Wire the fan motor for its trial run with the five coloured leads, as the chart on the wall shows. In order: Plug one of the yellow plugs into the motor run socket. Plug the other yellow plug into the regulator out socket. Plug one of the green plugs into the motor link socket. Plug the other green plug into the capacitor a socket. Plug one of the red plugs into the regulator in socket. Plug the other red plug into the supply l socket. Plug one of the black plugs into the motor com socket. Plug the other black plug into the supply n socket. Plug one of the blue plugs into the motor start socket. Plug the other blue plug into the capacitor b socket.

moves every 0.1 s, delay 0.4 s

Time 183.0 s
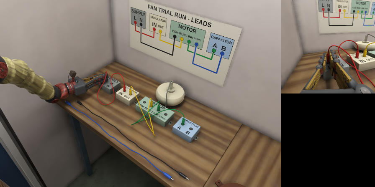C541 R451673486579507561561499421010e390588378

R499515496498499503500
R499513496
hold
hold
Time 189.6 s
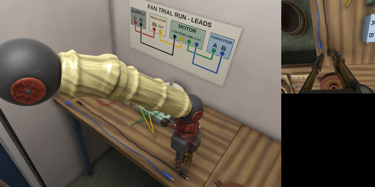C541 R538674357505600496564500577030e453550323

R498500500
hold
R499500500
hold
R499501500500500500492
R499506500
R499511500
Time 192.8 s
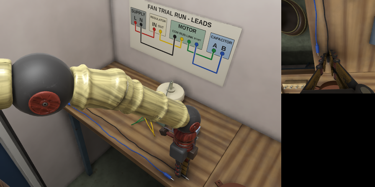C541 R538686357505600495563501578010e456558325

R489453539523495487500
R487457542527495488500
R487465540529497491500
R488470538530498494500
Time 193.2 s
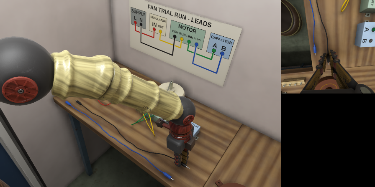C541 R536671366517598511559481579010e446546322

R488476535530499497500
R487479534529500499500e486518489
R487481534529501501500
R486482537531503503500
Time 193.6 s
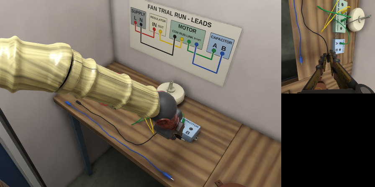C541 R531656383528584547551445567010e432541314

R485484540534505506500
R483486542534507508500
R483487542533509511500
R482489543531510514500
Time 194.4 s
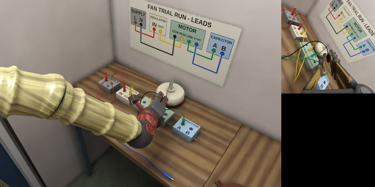C541 R518642415532525591567426497010e430552317

R484509543515498529500
R486517539512495528500
R488529530509494526500
R491538519506495520500
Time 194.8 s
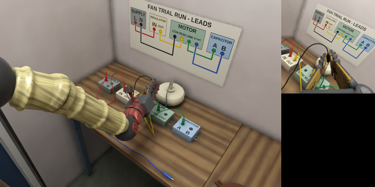C541 R511641433535509593586457472010e431558327

R493543507504496513500
R495541496
R496535489
R496524487500500500500
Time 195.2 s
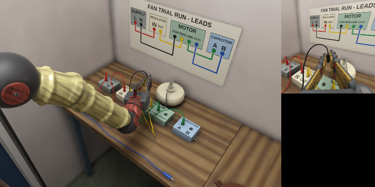C541 R507651446525508596597494475010e437567337

R497516489
R498509494
R499505497
R499503499
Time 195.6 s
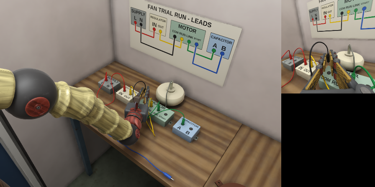C541 R505664444523507597597499477010e440575338

hold
Re519489513
hold
hold
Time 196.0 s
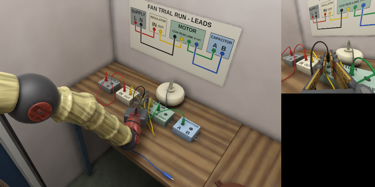C541 R505668442523507597597499477010e441578338

hold
hold
R500500498
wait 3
R500502498
R500503498
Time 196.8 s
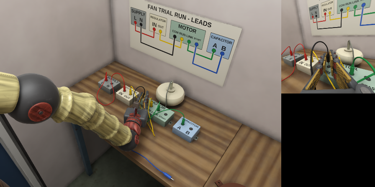C541 R505668442523508597597499477010e441578338

R500504498
R500503499
R500504499
R500504499
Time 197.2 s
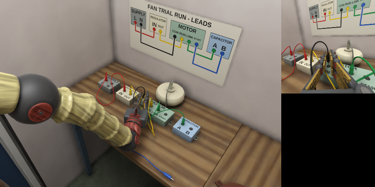C541 R505669442523508597597499477010e441578338

R499505499
R499505498
R499506498
R499507498
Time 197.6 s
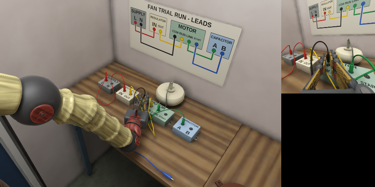C541 R505670442523507597597499477010e442580338

hold
hold
hold
hold
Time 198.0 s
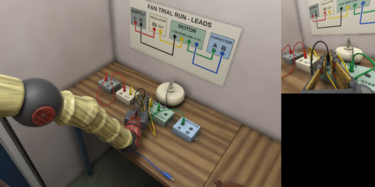C541 R505672442523507597597499477010e442582338

hold
R499505498
R499509499498500501500
R499512499
R499515498
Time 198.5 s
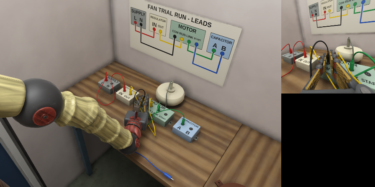C541 R505672442523507597597499477010e442582338

R498518498497500501500
R498520497
R498516497
R498514496
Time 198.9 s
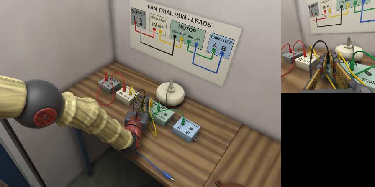C541 R505673442522506597597499478010e443583339

hold
hold
R498509498497501501500
R499505499498501501500
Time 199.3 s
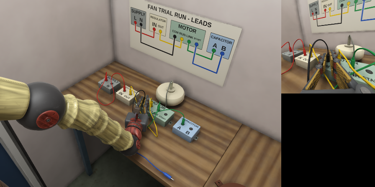C541 R505675442522507597598499478010e443585339

R499502499499501501500
R500499499
hold
R500499499500500500500
hold
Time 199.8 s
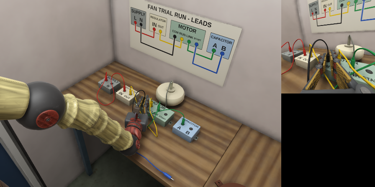C541 R505675442522507597597499478010e443584339

hold
R500499499500500500512
hold
hold
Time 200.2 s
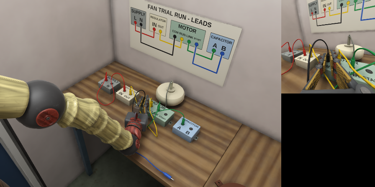C541 R505675442523508597597500477010e443584339

hold
hold
hold
hold
R498500496
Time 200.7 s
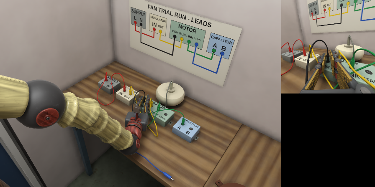C541 R505674442522508597597500477022e443583339

R497499492
R495498484
R494495476
R491490465500500499500
R489483458499499498507
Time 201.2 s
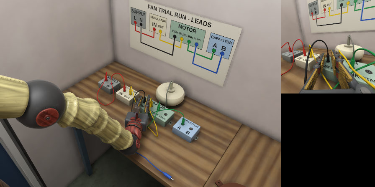C541 R505675441522508597597500477022e443583338

R488472458496497493500
R488463464493494487500
R486455475488489479500
R484453485485485473500
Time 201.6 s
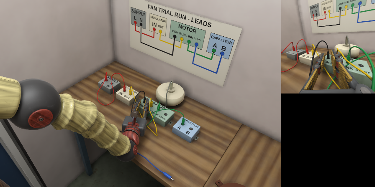C541 R502672430523508597597499477022e441575331

R481454494483482469500
R476460499483480467500
R472466503483477467500
R469472505484475468500
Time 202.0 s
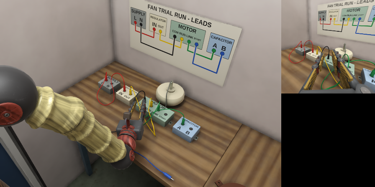C541 R497656417516516597596475488029e435555321

R466478507486473468500
R464483508488471469500
R463488510489470470500
R463492511490469471500
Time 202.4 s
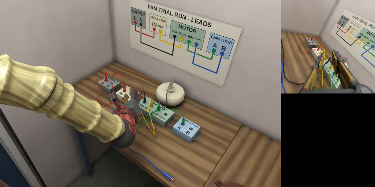C541 R487641416500535594573436523029e424539316

R462496512491467472500
R462500512492467473500
R463503513493466474500
R464506514494465474500
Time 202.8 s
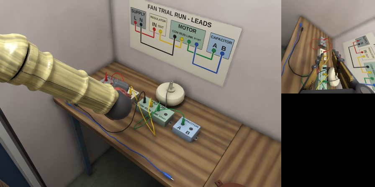C541 R472634420484553583525420555029e417531317

R466509515495465476500
R467513516495464477500
R468516516496464478500
R470517517497464479500
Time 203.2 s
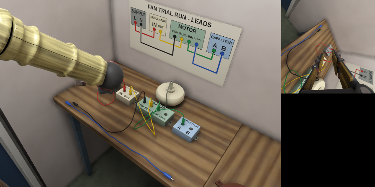C541 R457635425472569566466428561029e412527322

R472520517497463480500
R475522518497462480500
R477527518497462481500
R478528518497463482500
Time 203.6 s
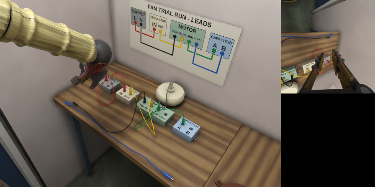C541 R443640432469583546420451534029e410529331

R481531517496462482500
R484533517496462483500
R487536515496464485500
R490536513496468487500
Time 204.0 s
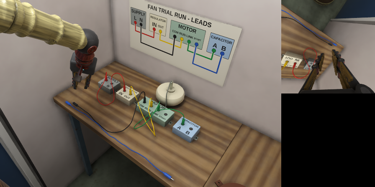C541 R433650439474593526404477486029e408534344

R494531510497476489500
R496524506498484493500
R498515502500492496500
R499509499500497499500
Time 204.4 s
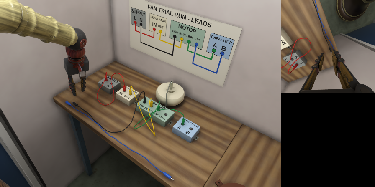C541 R427664446487599509421495438029e405544358

hold
hold
hold
hold
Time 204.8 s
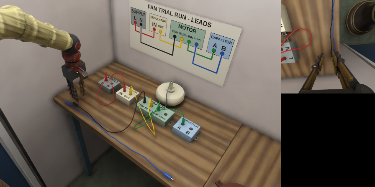C541 R425673449495600504436500424029e403548362

R498500497
R495500496
R492500494
R491501493
R492501493
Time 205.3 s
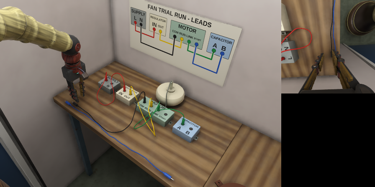C541 R425674449494600504436500423029e403548362

R494500495
R496500497
Re501489507
Re502490507
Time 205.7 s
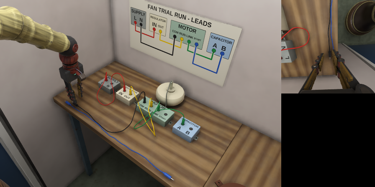C541 R423674447494600504436500424029e402547361

hold
hold
R500506499500500499491
R500512501499500498500
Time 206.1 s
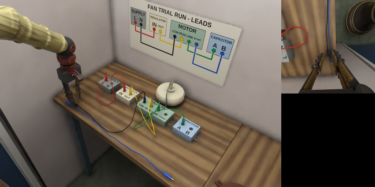C541 R421674446494600504436500424029e401545362

R500517501499499498500
R501516502499499498500
R501514501
R500512500500500499500
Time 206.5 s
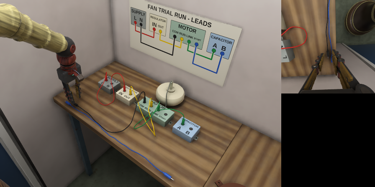C541 R421675447495600504435500424029e401546363

R500510499
R500508499
hold
R501502500500500500495
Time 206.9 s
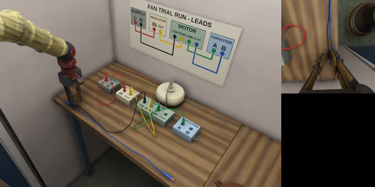C541 R421681448497600502436500423022e401550365

hold
R502501500
R501503500
R500506500
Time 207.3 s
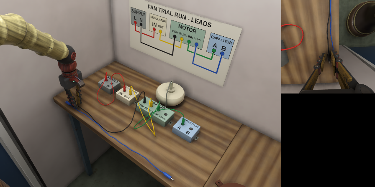C541 R421685448498600502436500423020e401552367

hold
hold
R500500498
R500500498501500500484
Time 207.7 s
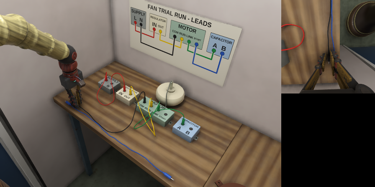C541 R422686449498600502436500423015e402553368

hold
hold
hold
hold
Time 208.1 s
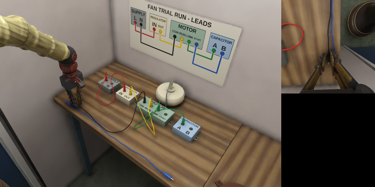C541 R422686449498600502436500423015e402553367

hold
hold
hold
hold
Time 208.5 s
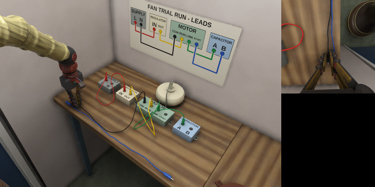C541 R422686448498600503436501423011e402553367

hold
R500498499
R501494500
R506484505502501498500
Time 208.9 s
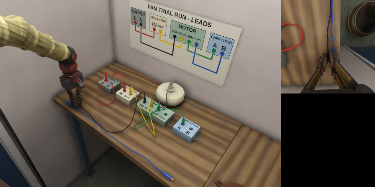C541 R422686448498600503436501423010e402553367

R513475511505501495500
R521464519509502491500
R528458524512503487500
R532455527515503481500
R532457526517503476500
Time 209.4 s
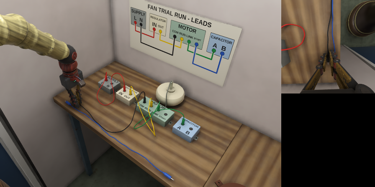C541 R423682450500600505436503424010e402549366

R528461524515502472500
R524466520513500470500
R522471517510499468500
R520474514507498466500
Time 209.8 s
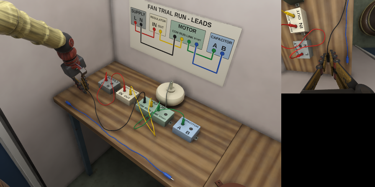C541 R435665461520595522436530429010e398542359

R518477513505496464500e485529503
R517480511503494464500e489523511
R516484509500492465500
R515486508497490466500
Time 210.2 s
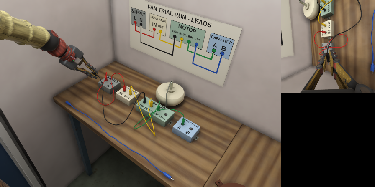C541 R445652469556574537457564437010e391549355

R514489507494489467500
R513490507491488467500
R513494506487488469500
R513497506483490472500
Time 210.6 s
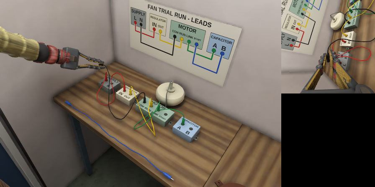C541 R452644473578544544492577437010e388555357

R513501506479494475500
R512506506476498478500
R510515506475501481500
R508524506475503484500
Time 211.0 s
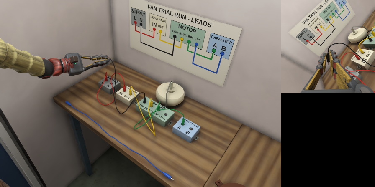C541 R458640477583511555539559429010e391567360

R504535504480504487500
R500542501486503491500
R494543496493501496500
R491536493498500499500e498522513
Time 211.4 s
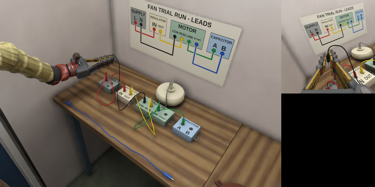C541 R463644481584504554553518417010e393573368

R490527492500500500500e497514510
R491519493
R493512495
R496506497
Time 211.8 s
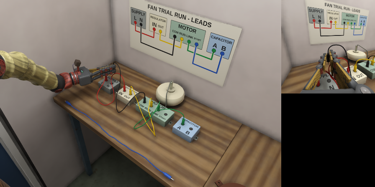C541 R462660481586503550551497414010e392585375

hold
R500501499
R500500499
hold
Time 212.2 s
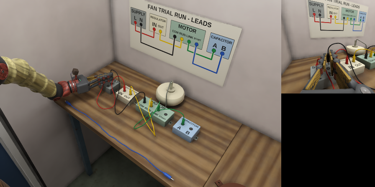C541 R459668479586503550550497414010e391588376

hold
R500502499
R500504499
R500505498
R500505498
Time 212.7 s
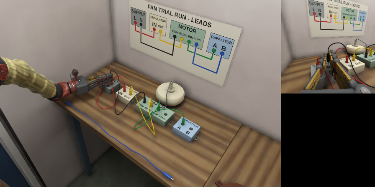C541 R459668479586503550550497414010e391588376

R500505498
R500505499
R500504499
R500505499
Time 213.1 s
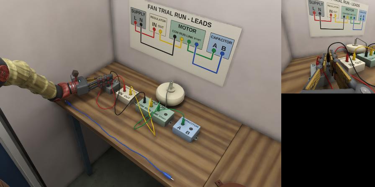C541 R459670479586503550550497414010e391589376

R500505498
R499505498
hold
hold
